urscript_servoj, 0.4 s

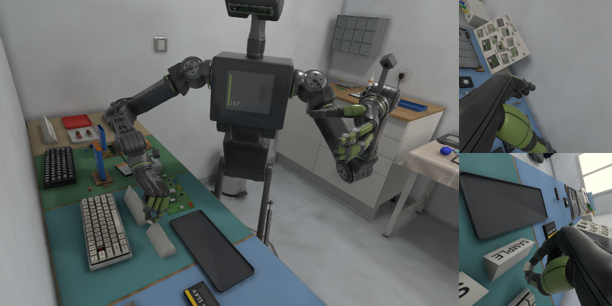R joints 32 54 -42 108 68 -52 -49, 491 -209 79, 41 -8 -91, 23 97 2, 2, tips 15 35 124, 16 59 125, 6 44 66, -10 42 59, -22 41 53. L joints 39 30 7 118 -120 79 -94, 524 200 433, 33 -93 -17, -92 -35 14, 96, tips 15 12 123, 21 -106 124, 4 -106 125, -13 -107 122, -28 -104 102. Torso joints 449. Base. Camera 1076 79 633, -88 -12 -46, -17 98 8
servoj([0.5609, 0.9362, -0.7342, 1.8770, 1.1915, -0.9004, -0.8487]) # right
rq_move(250) # right
set_thumb([0.015, 0.035, 0.124]) # right
set_index([0.016, 0.059, 0.125]) # right
set_middle([0.006, 0.044, 0.066]) # right
set_ring([-0.010, 0.042, 0.059]) # right
set_little([-0.022, 0.041, 0.053]) # right
servoj([0.6891, 0.5197, 0.1173, 2.0639, -2.0875, 1.3835, -1.6463]) # left
rq_move(0) # left
set_thumb([0.015, 0.012, 0.123]) # left
set_index([0.021, -0.106, 0.124]) # left
set_middle([0.004, -0.106, 0.125]) # left
set_ring([-0.013, -0.107, 0.122]) # left
set_little([-0.028, -0.104, 0.102]) # left
set_torso([0.449])
set_base([0.000, 0.000, 0.0000])

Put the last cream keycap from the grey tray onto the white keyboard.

servoj([0.5167, 0.7674, -0.6641, 1.9352, 0.4652, -1.1792, 0.0245]) # right
rq_move(255) # right
set_thumb([0.015, 0.043, 0.122]) # right
set_index([0.017, 0.053, 0.123]) # right
set_middle([0.006, 0.044, 0.065]) # right
set_ring([-0.010, 0.043, 0.057]) # right
set_little([-0.021, 0.041, 0.053]) # right
set_base([0.000, 0.000, -0.0001])
